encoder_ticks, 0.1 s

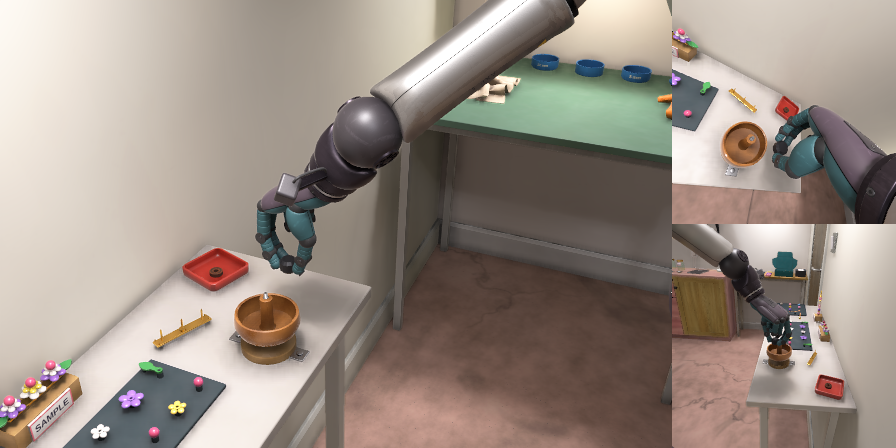R joints 20 37 25 94 113 -36 -97, 634 -68 114, 0 0 -100, 82 -57 0, 17, tips 15 30 124, 24 61 125, 6 62 125, -10 40 59, -21 40 54. Torso joints 659. Camera 507 717 640, 7 -86 -51, -100 -8 0
2279,2471,2336,3120,3329,1640,941,17,15,30,124,24,61,125,6,62,125,-10,40,59,-21,40,54,659

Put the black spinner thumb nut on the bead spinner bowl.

2265,2504,2363,3081,3325,1650,885,2,16,41,121,23,56,124,6,58,123,-10,41,58,-21,40,52,659
